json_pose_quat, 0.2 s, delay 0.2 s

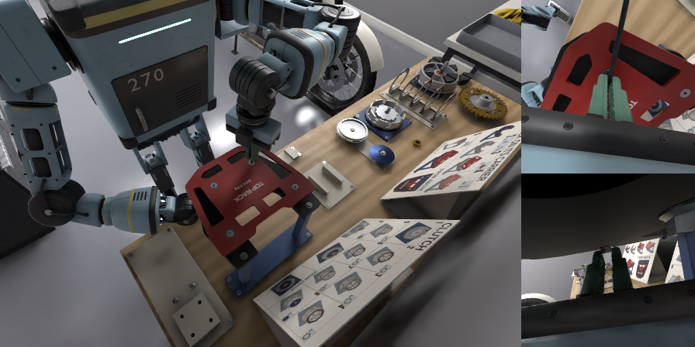R 399 43 167, 32 83 46, 93 -36 -1, 11. L 401 47 253, 0 -1 -100, 94 33 0, 4. Base. Camera 717 -216 771, -42 39 -82, 63 77 5
{"right": {"position": [0.399, 0.043, 0.167], "rotation": [0.486, -0.430, -0.291, -0.703], "gripper": 0.011}, "left": {"position": [0.401, 0.047, 0.253], "rotation": [0.001, 0.579, 0.815, -0.002], "gripper": 0.004}, "base": [0.000, 0.000, 0.000]}

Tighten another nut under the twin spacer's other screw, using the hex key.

{"right": {"position": [0.398, 0.043, 0.168], "rotation": [0.565, -0.391, -0.343, -0.641], "gripper": 0.000}, "left": {"position": [0.401, 0.047, 0.254], "rotation": [0.002, 0.579, 0.815, -0.002], "gripper": 0.000}}
